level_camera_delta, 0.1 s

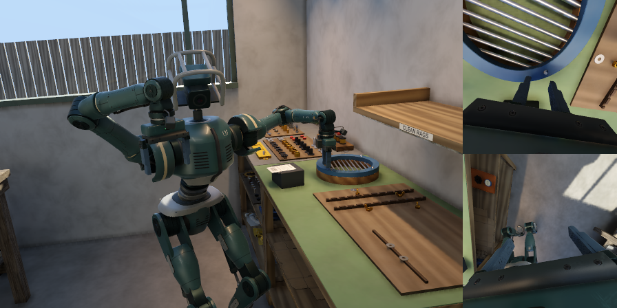R -197 309 980, 0 100 0, -80 0 -60, 110. L 390 536 1574, 1 100 0, 7 0 -100, 36. Base. Camera 623, -2 28 96, 100 7 0

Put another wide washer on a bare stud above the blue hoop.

R500500500 L507506448500524500500
